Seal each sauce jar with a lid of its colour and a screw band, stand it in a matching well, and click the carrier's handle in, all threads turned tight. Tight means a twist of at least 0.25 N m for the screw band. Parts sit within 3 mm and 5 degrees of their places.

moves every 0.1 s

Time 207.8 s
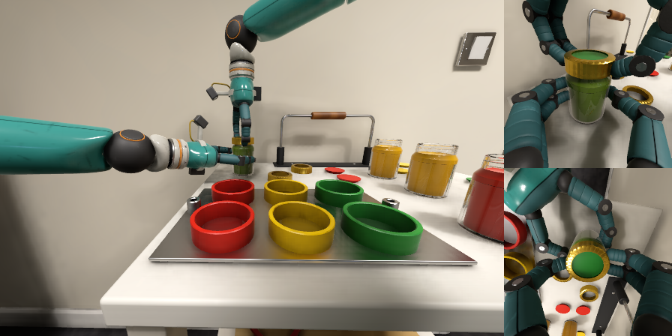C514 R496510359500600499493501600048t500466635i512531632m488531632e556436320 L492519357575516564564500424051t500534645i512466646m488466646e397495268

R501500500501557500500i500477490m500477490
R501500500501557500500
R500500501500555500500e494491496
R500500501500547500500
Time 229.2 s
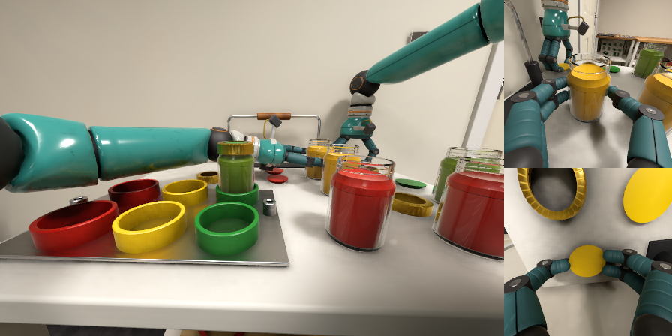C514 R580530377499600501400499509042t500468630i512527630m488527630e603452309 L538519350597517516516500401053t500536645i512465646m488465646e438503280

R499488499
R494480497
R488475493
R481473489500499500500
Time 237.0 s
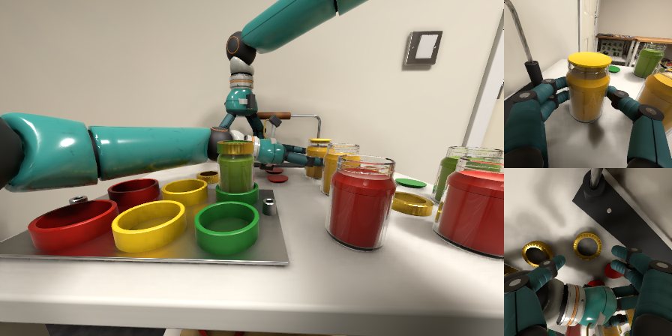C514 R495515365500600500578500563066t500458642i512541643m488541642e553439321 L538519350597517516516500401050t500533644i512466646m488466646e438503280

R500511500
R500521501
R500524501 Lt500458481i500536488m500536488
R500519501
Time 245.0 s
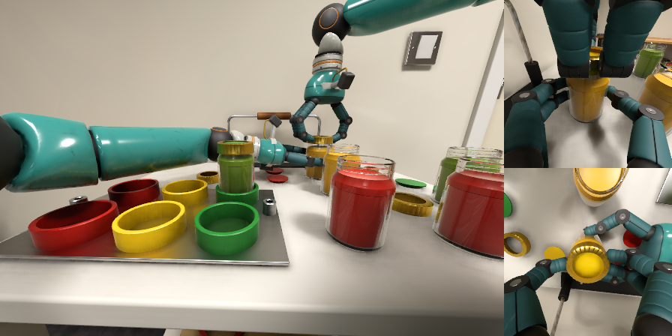C514 R542509350500600497400500493050t500465633i512531631m488533632e601445308 L538519350597517516516500401050t500533644i512466646m488466646e438503280

R500503500499559500500
R500503500500559500500
R501503500500559500500
R500503501499559500500e501497498
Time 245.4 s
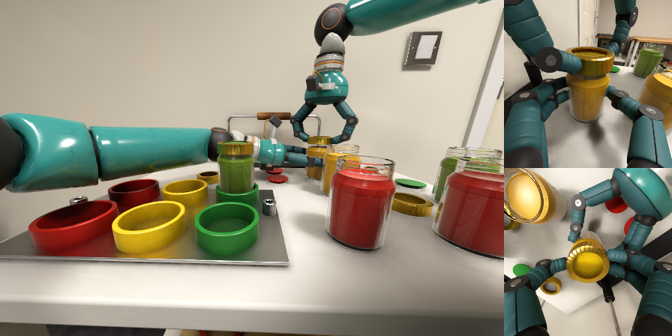C514 R542509350498600498430500571050t500465633i512531631m488533632e602444307 L538519350597517515516500401050t500533644i512466646m488466646e438503280

R500503501499559500500
R501503501500559500500
R501503501500559500500e501497498
R501503501499559500500
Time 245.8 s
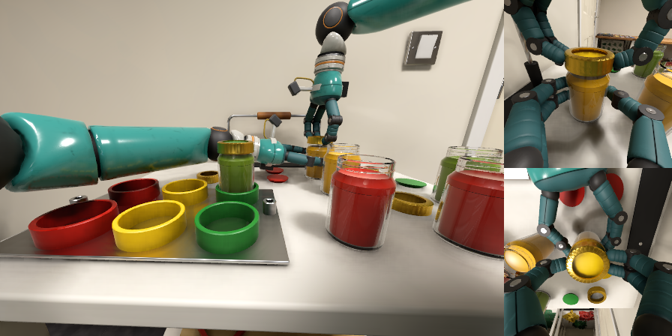C514 R542509351497600501508499600050t500465633i512531631m488533632e602442307 L538518350597517515516500401050t500533644i512466646m488466646e438503280

R501503500499559500500
R501503500499559500500
R502503500499559500500e499495499
R502503500500559500500
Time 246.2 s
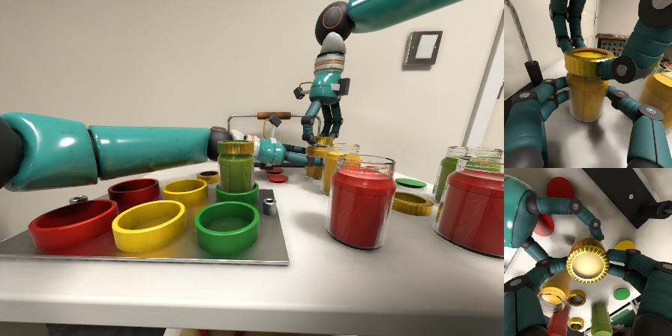C514 R542509351498600502581500559050t500465633i512531631m488533632e602441306 L538519350597517516516500401050t500533644i512466646m488466646e438503280

R502503500500559500500
R502503500499558500500
R502503500499555500500
R501503500500536500500
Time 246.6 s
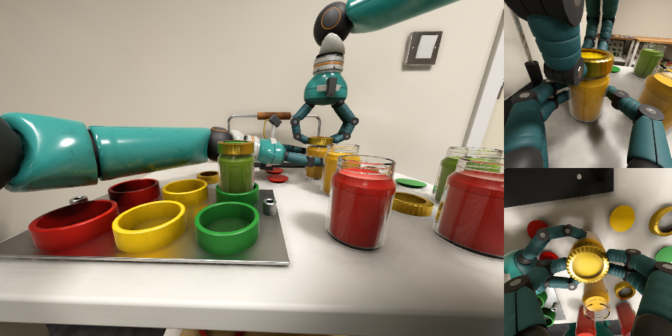C514 R542510351500600503599500483050t500465633i512531631m488533632e601440307 L538519350597517516516500401050t500533644i512466646m488466646e438503280

Re500497499
hold
hold
R501501499t500509497i500495500m500493499
R501500499499500500500t500503500i500498500m500498500
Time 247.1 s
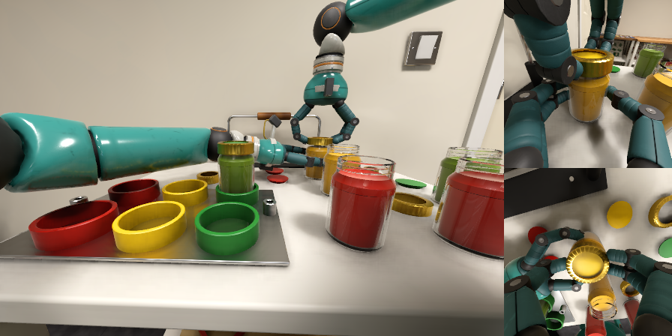C514 R542510351501600503598500478050t500465633i512531631m488533632e601440306 L538519350597517516516500401050t500533644i512466646m488466646e438503280

R501498499498500501500t500499501i500501500m500501501
R500497499497497501500t500498502i500502501m500502503
R500496499498477500500t500497504i500504503m500503505
R500496499500455500500t500497506i500504506m500504507
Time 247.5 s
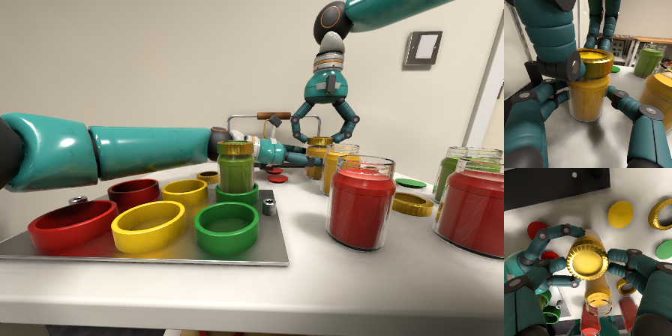C514 R542508351500600500600500492056t500462635i512534633m488535635e601440307 L538519350597517516516500401050t500533644i512466646m488466646e438503280

R500497500500444500500t500494508i500508511m500505508e502501499
R500499500500442500500t500497505i500506509
R499500500500442500500t500499502m500502503
R500500500500442500500t500502499i500500501m500501501e501502500
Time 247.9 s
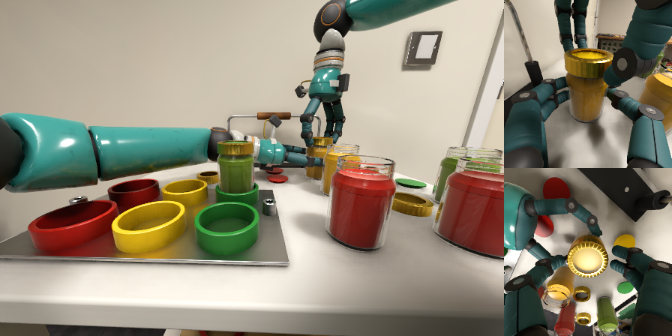C514 R542508351500600500573500569067t500457642i512542643m488540643e601441307 L538519350597517516516500401050t500533644i512466646m488466646e438503280

R500500500501442500500
R500500500501442500500t500500499
R500500500500442500500t500499500e500500500
R500500500500442500500
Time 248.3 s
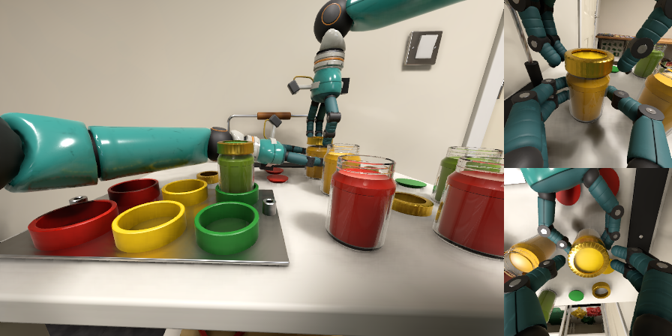C514 R543508351500600500496500600066t500458641i512541643m488541643e601442307 L538519350597517516516500401050t500533644i512466646m488466646e438503280

R500500500500442500500
R501501500500442499500
R500500500500442500500e500500500
R500500500500443500500
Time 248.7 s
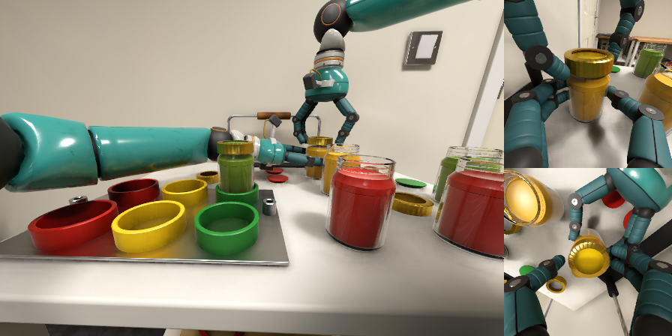C514 R543508350500600500421500562066t500458642i512541643m488541643e602443307 L538519350597517516516500401050t500533644i512466646m488466646e438503280

R500500500501443500500
R500501500500442500500
R500500500500442500500e499501501
R500500500500442500500
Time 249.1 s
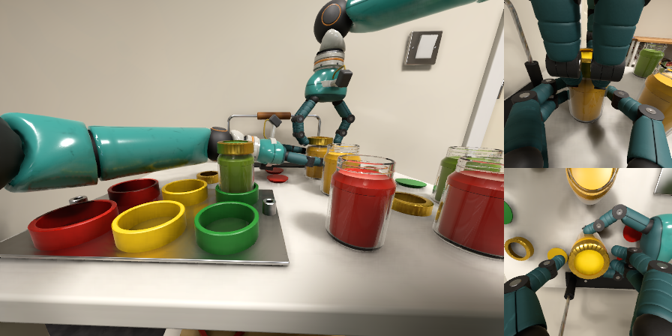C514 R543508350500600500402500481066t500458642i512541643m488541643e602444307 L538519350597517516516500401050t500533644i512466646m488466646e438503280

R500499500501442500500
R500501500501442500500
R500500500500442500500e500500500
R500500500500442500500
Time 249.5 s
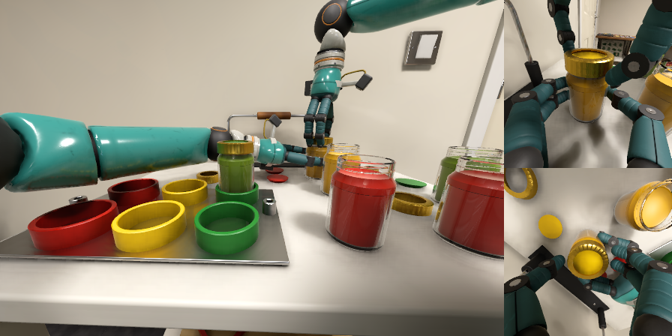C514 R543508350500600500450500413066t500458642i512541643m488541643e602445307 L538519350597517516516500401050t500533644i512466646m488466646e438503280

R499500500501442500500
R500501500501446500500 Lt500458482i500537487m500537487
R500500500500466500500e500500500
R500500500500487500500
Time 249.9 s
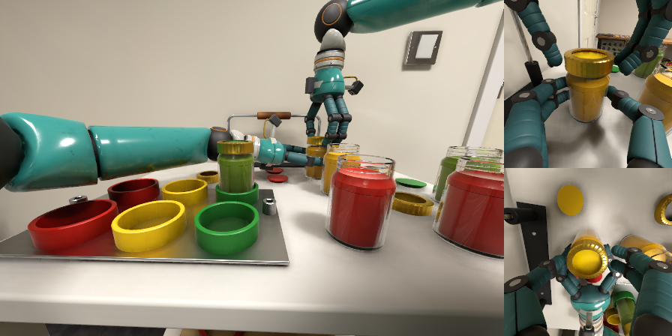C514 R543508351500600500519500402066t500458642i512541643m488541643e602445307 L538519350597517516516500401050t500533644i512466646m488466646e438503280

hold
R500500500
Rt500503497i500496494m500496494
R500501500t500508492i500488488m500488488
R500502500t500512488
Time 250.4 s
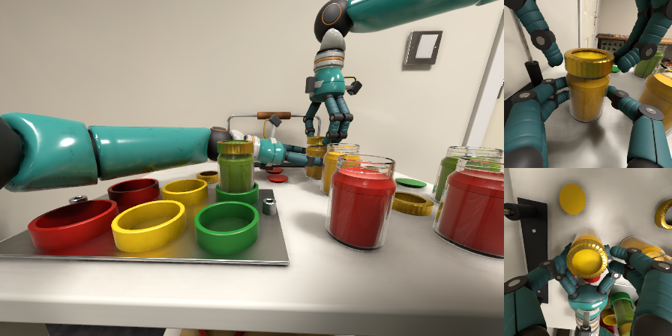C514 R542508351499600500521500402058t500461639i512536638m488536638e602445307 L538519350597517516516500401050t500533644i512466646m488466646e438503280

R500503500i500496493m500497493
R500503500t500510498i500499501m500499501
R500502500t500517501i500489499m500489499
R500502500500504500500t500528495i500479495m500478495
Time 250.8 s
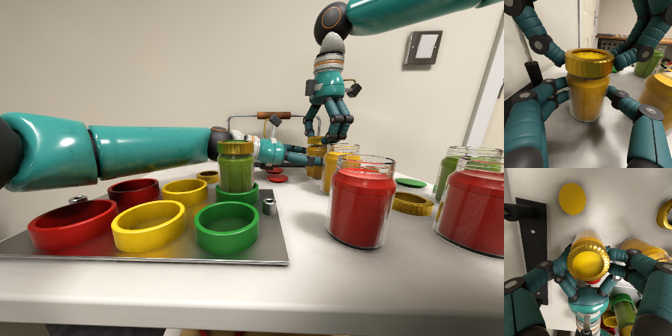C514 R542509351499600500521500402051t500465635i512533633m488534634e602446308 L538519350597517516516500401050t500533644i512466646m488466646e438503280

R500502499500523500500t500532490i500475491m500474491
R500503499499544500500t500532487i500476486m500474486
R500503500499555500500t500532482m500475486e499497500
R500503500499557500500i500476487
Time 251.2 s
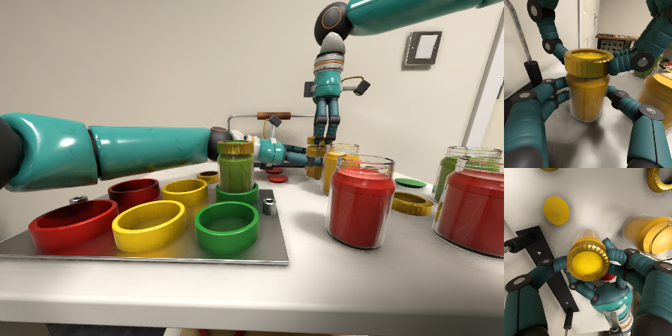C514 R542509351499600501469501405048t500466637i512531632m488532632e602445308 L537519350597517515516499401050t500534644i512466646m488466646e438503280

R500503500499557500500i500477488m500476488
R500502500498556500500
R501502500498556500500e498496500
R501502500499556500500
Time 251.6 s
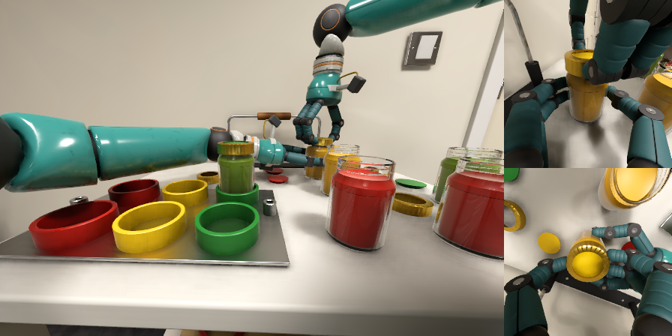C514 R542510351500600500409500460048t500466635i512532631m488532631e602445308 L537519350597517516516499401050t500534644i512466646m488466646e438503280

R501501500500557500500
R501501500500556501500
R501501500500556501500e500497499
R500501500499557501500
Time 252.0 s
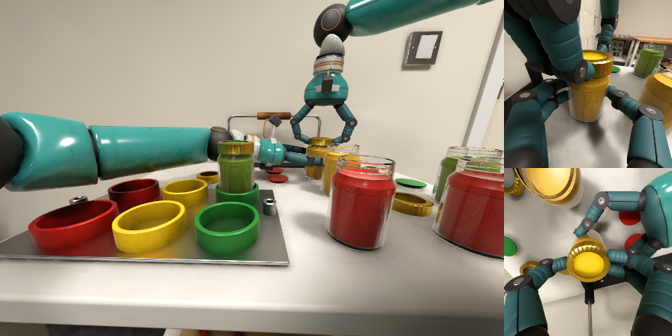C514 R543510351500600500409500540048t500467635i512532631m488532631e602444307 L538519350597517516516500401050t500533644i512466646m488466646e438503280

R500501500499557500500
R500501500500556500500
R501501500500556500500e499496499
R501501500500556500500
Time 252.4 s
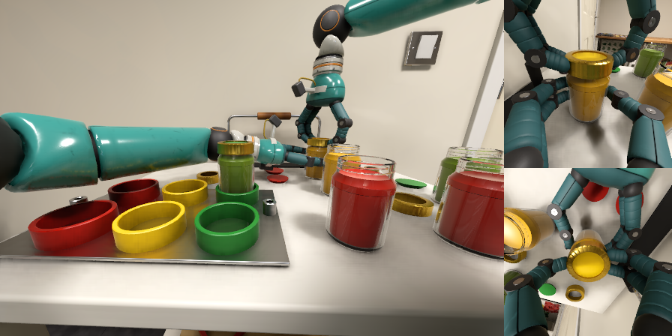C514 R542510350500600500468500595048t500467635i512532631m488532631e601443307 L538519350597517516516500401050t500533644i512466646m488466646e438503280

R501501500500556500500
R501501501500557500500
R501501500500557500500e499495499
R501501500501555500500
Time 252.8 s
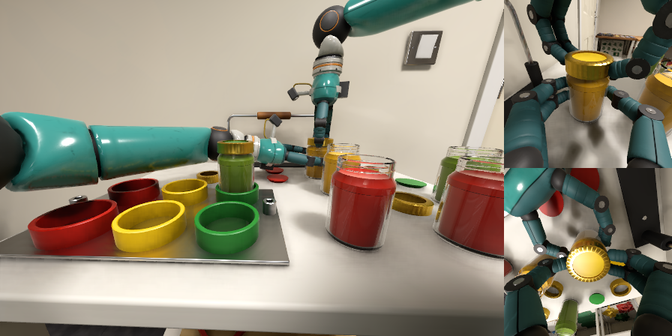C514 R542510351500600499549501587048t500467635i512532631m488532631e601442307 L538519350597517516516500401050t500533644i512466646m488466646e438503280

R501501500501547500500
R501500500500537500500
R501500500500521500500t500530485i500477491m500476490
R501500500500509500500
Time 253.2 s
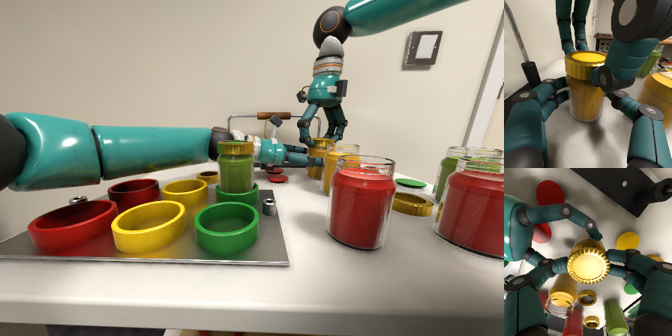C514 R542511351499600500586501551048t500467635i512531631m488533631e601441307 L538519349598517514514500401050t500533644i512465647m488465647e439503280

R501500499 Lt500460483
Rt500529485i500479491
Lt500468489i500529491m500529491
Lt500489498i500510498m500510498
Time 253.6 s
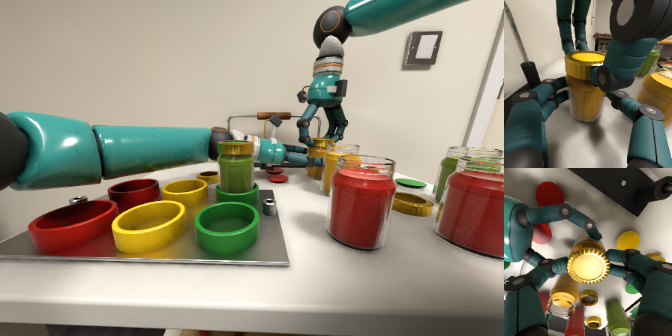C514 R542510351499600500586501551048t500467634i512531631m488533631e601441307 L538519349598516513513500401051t500533644i512465647m488465647e439503280

Lt500501500i500499500m500499500
Rt500528486i500480492m500476491 Lt500502500i500498500m500498500
Lt500502500i500496500m500496500
Lt500503500i500495500m500495500
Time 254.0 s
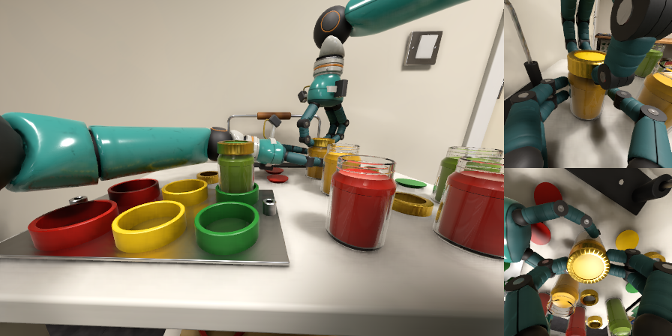C514 R543510351500600500587500549048t500467634i512531631m488533631e601441307 L537519350597517515515500401057t500537644i512463647m488463647e438503280

Lt500512501i500489500m500489500
Lt500513501m500491500
hold
Lt500503500
